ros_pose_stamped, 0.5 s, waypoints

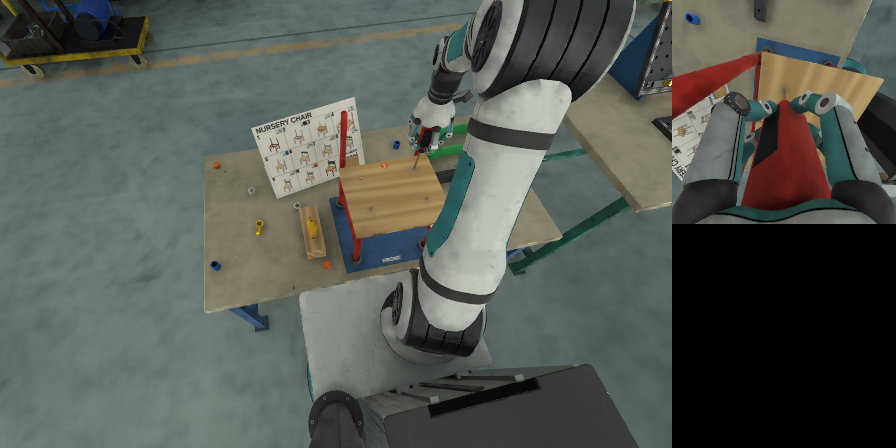R 547 -207 403, 0 -2 -100, -73 68 -1, 40, tips 0 -27 146, 27 -11 146, 19 22 144, -8 27 144, -24 -4 145. Base. Head -12 62. Camera 5 173 1033, 46 -10 -88, -21 -98 0
pose: {position: {x: 0.5473, y: -0.2073, z: 0.4032}, orientation: {x: 0.401, y: -0.916, z: 0.007, w: 0.004}}
gripper: {position: 0.0398}
thumb: {thumb_x: 0.0000, thumb_y: -0.0269, thumb_z: 0.1455}
index: {index_x: 0.0269, index_y: -0.0110, index_z: 0.1461}
middle: {middle_x: 0.0189, middle_y: 0.0219, middle_z: 0.1441}
ring: {ring_x: -0.0084, ring_y: 0.0266, ring_z: 0.1441}
little: {little_x: -0.0238, little_y: -0.0041, little_z: 0.1446}
base: {forward: 0.0000, left: 0.0000, turn_left: 0.000}
head: {pan: -0.210, tilt: 1.082}

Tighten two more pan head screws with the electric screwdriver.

pose: {position: {x: 0.5457, y: -0.2083, z: 0.4188}, orientation: {x: 0.430, y: -0.903, z: 0.007, w: 0.006}}
gripper: {position: 0.0251}
thumb: {thumb_x: 0.0010, thumb_y: -0.0019, thumb_z: 0.1305}
index: {index_x: -0.0071, index_y: 0.0056, index_z: 0.1221}
middle: {middle_x: -0.0015, middle_y: 0.0008, middle_z: 0.1279}
ring: {ring_x: -0.0045, ring_y: -0.0056, ring_z: 0.1277}
little: {little_x: 0.0080, little_y: -0.0043, little_z: 0.1249}
base: {forward: 0.0003, left: -0.0002, turn_left: 0.000}
head: {pan: -0.208, tilt: 1.082}
